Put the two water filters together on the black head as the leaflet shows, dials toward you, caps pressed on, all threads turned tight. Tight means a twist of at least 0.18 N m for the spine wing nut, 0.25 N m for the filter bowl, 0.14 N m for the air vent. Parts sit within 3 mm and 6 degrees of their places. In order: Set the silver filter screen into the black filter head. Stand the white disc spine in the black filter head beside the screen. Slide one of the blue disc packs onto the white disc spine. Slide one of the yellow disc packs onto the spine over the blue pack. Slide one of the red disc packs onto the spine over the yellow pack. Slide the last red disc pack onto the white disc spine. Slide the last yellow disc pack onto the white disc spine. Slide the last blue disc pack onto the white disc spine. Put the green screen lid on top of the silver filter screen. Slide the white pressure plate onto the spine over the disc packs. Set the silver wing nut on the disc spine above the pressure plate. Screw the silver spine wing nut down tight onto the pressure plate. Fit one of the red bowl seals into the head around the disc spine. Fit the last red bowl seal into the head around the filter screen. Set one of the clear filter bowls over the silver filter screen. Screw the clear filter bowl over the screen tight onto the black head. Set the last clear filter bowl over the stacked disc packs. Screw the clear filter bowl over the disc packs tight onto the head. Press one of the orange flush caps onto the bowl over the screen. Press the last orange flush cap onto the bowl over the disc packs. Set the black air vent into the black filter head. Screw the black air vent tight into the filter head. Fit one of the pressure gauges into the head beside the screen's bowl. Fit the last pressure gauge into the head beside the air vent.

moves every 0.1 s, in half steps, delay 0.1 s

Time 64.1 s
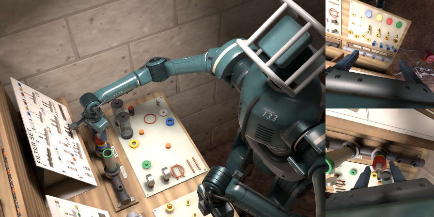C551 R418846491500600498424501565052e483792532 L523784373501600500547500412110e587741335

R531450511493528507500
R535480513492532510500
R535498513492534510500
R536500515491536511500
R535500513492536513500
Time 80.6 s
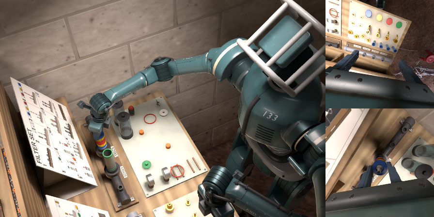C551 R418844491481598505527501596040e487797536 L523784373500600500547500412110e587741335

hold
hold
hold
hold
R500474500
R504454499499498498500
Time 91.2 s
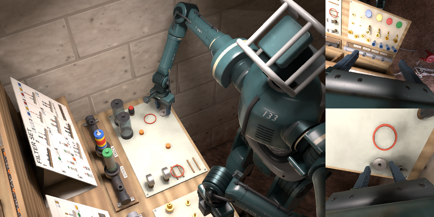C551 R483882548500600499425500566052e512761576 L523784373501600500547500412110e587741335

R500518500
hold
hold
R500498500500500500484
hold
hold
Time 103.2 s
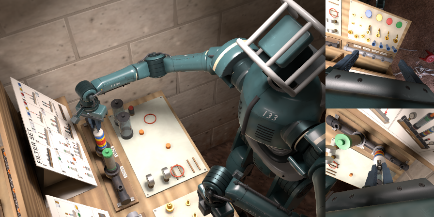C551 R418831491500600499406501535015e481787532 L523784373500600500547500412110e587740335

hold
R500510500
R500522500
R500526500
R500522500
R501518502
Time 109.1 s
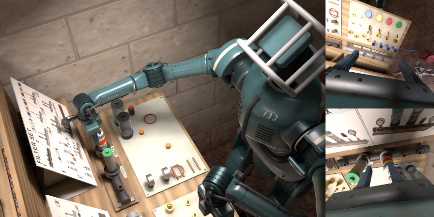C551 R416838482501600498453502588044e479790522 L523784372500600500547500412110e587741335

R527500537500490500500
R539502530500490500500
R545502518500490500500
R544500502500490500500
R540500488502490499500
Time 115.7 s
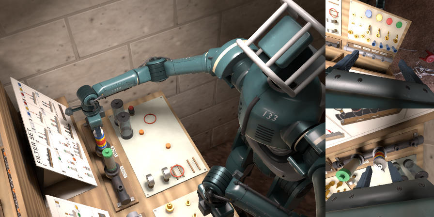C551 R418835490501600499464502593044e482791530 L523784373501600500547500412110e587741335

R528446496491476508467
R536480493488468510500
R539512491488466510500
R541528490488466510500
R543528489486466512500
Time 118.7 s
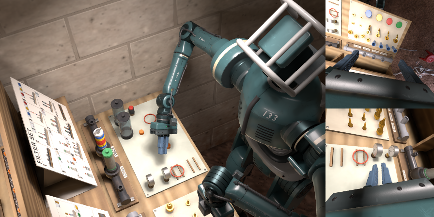C551 R483864477490566425426445462011e517786575 L523784373501600500547500412110e587741335

R546526494495470525500
R546528494496470527500
R544528495496470527500
R544528495496470527500
R544528495498472526500
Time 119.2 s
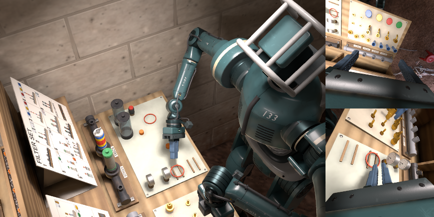C551 R495871476496561421452429448011e526795575 L523784373501600500547500412110e587741335

R537522495497478521500
R525516498498484516500
R513508498
hold
R500500500
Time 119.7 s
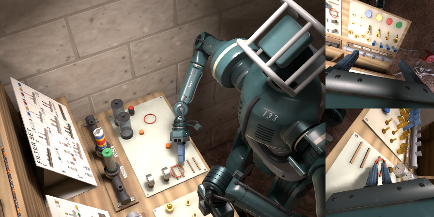C551 R502875475499560420470423443011e533800574 L523784373501600500547500412110e587741335

hold
R500502500
R500516500
R500530500
R499528498
R497518495
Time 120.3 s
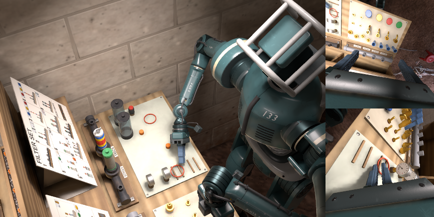C551 R502879475499560420470423443011e534803572 L523784373501600500547500412110e587741335

R497510492
R497508492
R497508495
R499508498
hold
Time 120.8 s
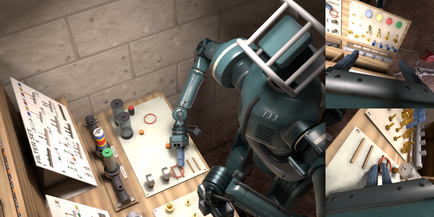C551 R501882473499560420470423443011e535806570 L523784373500600500547500412110e587740335

R499506498
R499506498500500500497
hold
R499504498500500500497
R499502498
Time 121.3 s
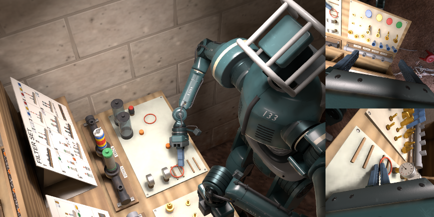C551 R501882474499559420470423443005e535806570 L523784373501600500547500412110e587741335

hold
hold
hold
R499502498501500502508
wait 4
R500472500
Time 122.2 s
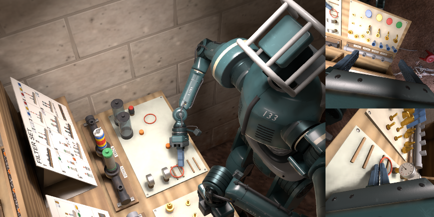C551 R501882473499560420471423443005e535806570 L523784373500600500547500412110e587741335

R500438500
R498408501
R497394499
R490386492501502497500
R480388487501506497500
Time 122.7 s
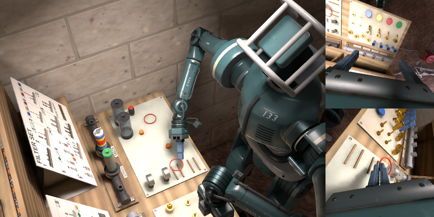C551 R500866474498560420471423443005e527792576 L523784373501600500547500412110e587741335

R464400478502512496500e450422500
R452414472504516495500e482472498
R435422464506522494500
R422426463506528494500
R414428461507532496500
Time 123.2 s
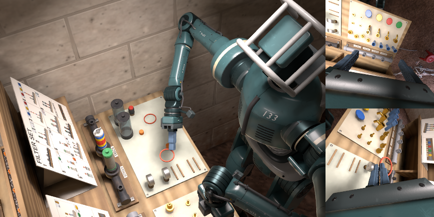C551 R490840468492563423462426444005e517778577 L523784373500600500547500412110e587740335

R411432463507532496500
R412440472505532497500
R415450484503532498500
R421462500502532499500
R421472511503532501500
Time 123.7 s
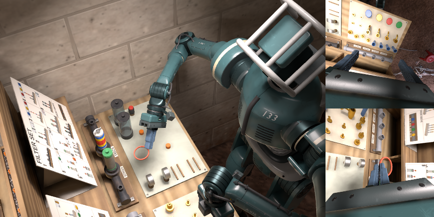C551 R468824460475567430445431453005e512795567 L523784373501600500547500412110e587740335

R423484522501532502500
R426494532501532502500
R428504543501532504500
R430510551500532507500
R434520560499530506500
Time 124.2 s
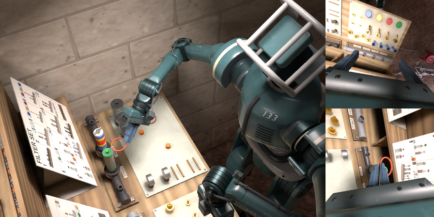C551 R448820466456568441434431470005e509797563 L523784373500600500547500412110e587740335

R434524567497530507500
R435530572498530508500
R437532575498530511500
R448528566497526509500
R459522551497518507500
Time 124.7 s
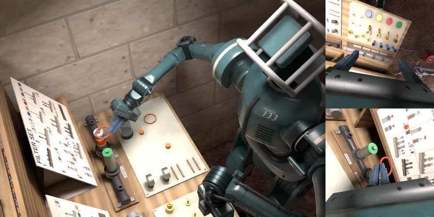C551 R431827484437563455433426489005e514798566 L523784373500600500547500412110e587740335

R477510527498510504500
R492504510
hold
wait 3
R501498497
hold
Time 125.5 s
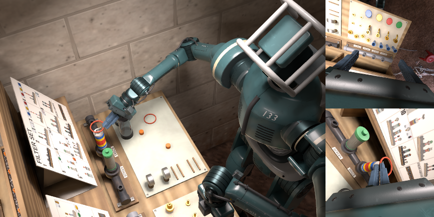C551 R426830491431560460435424497005e516800567 L523784373501600500547500412110e587740335

hold
hold
R499510503
R499518503
R499522503499500498500
R500522500
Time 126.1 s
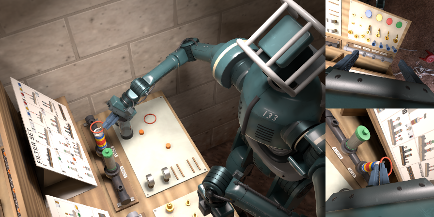C551 R426832491431560459435424497005e517801567 L523784373501600500547500412110e587740335

R500524500
R500526500
R500526500
R502526499
R500526500
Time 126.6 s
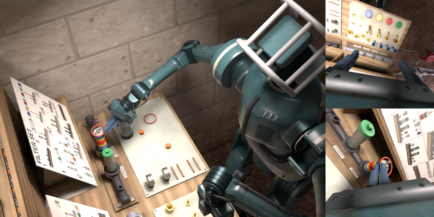C551 R426838491432561459435424497005e518803565 L523784373501600500547500412110e587740335

R500526500
R500516500
hold
hold
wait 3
R499500503
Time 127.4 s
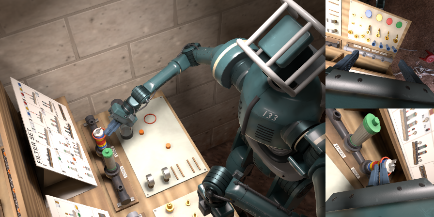C551 R426843491432561459435424497005e519806564 L523784373501600500547500412110e587740335

hold
hold
hold
R500516500499500503500
R501532497500500507500
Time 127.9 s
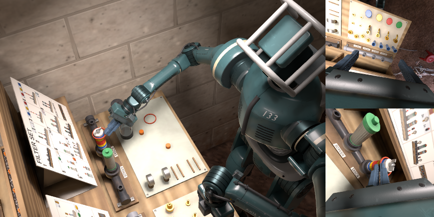C551 R426843491432560459435424497005e519805564 L523784373501600500547500412110e587740335

R502544499498500508500
R500544500498500511500
R500542500498500511500
R500542500498500508500e528540474
R500538500498500508500e531542470
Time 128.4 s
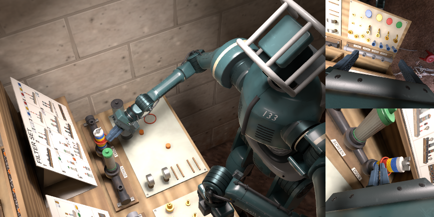C551 R426854491427554458441419498005e524813561 L523784373501600500547500412110e587740335

R500534500498500508500e528538470
R500528500e520526475
R500524500500500500508e511518481
R499520498500500500500
R500518500
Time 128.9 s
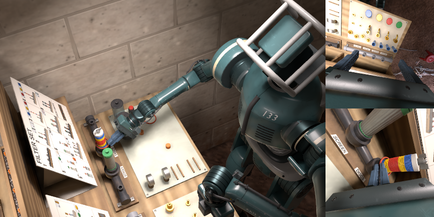C551 R426862491425551458445417499005e530821554 L523784373500600500547500412110e587740335

R500510500
R500504500
R497500499e503508491
R494500499
hold
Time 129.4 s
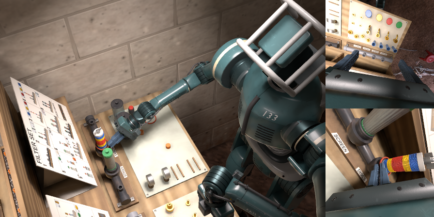C551 R426864491425551458445417499005e531822552 L523784373501600500547500412110e587740335

hold
hold
R500498500500500500510
R500498500500500500504
R500498500
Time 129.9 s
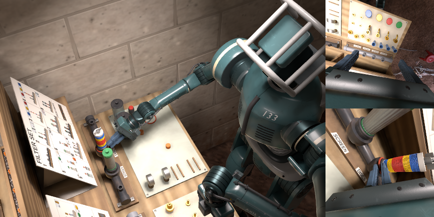C551 R426864491425551458444417498013e531823552 L523784373501600500547500412110e587740335

R506500501
R508506502
R506510501
R503510501
R500506500
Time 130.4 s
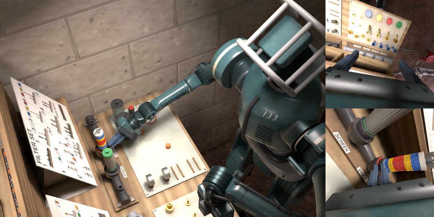C551 R427865491425551458445417499007e532823552 L523784373500600500547500412110e587740335

R501498502500500500504
R506490501
R511486505
R515486509
R519480511
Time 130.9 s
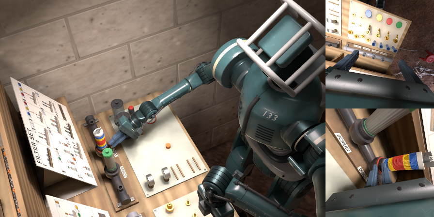C551 R428863492425551458445417499011e533823553 L523784373501600500547500412110e587740335

R522470512
R517448508
R509418503
R503408501
R501422497
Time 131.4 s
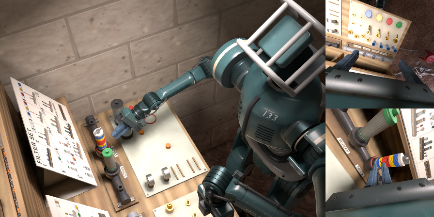C551 R432849494425551458445417499011e536819558 L523784373501600500547500412110e587740335

R499452498
R500478500
hold
hold
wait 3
R500502500
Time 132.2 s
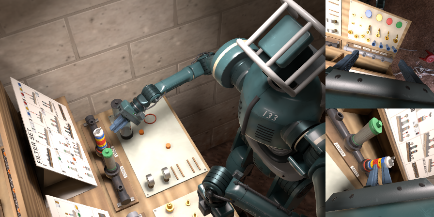C551 R432840494425551458445417499011e535817561 L523784373501600500547500412110e587740335

hold
hold
hold
R506490508501500494500
R512482518504498488500
R522492533509494477500
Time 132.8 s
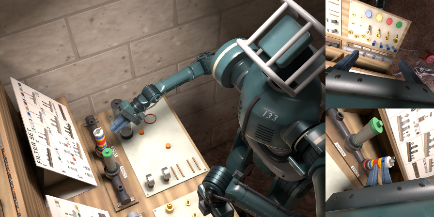C551 R432840495425552458444418499011e534816561 L523784373501600500547500412110e587740335

R528508546512492471500
R534516552513492465500
R534518552513492465500
R537518552513490465500
R535516553510488465500
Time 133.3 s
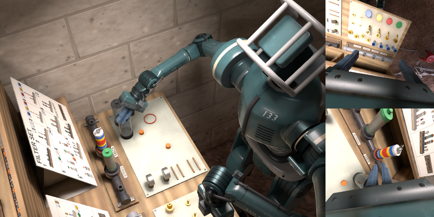C551 R440841506444572460425435487011e530799573 L523784373501600500547500412110e587740335

R535514553510488465500
R535514553510490465500
R537514552508490466500
R538512554507488464500
R538512554507488464500
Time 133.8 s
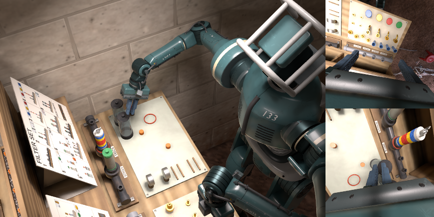C551 R449845520473589462411462475011e528788578 L523784373501600500547500412110e587740335

R538514554507488464500
R536522555506488465500
R535536553507488467500
R525564538505490475500
R515592523502494484500e471510485
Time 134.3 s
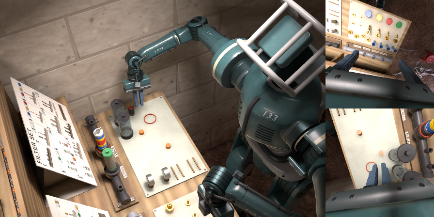C551 R459850534506594466407492463011e524782579 L523784373500600500547500412110e587740335

R508604512500498493500e483544478
R502604503
R500584500
R501562497
R500532500
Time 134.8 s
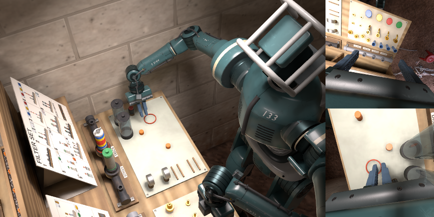C551 R461874536514593466408500460011e520792573 L523784373500600500547500412110e587740335

hold
R500500500
hold
hold
hold
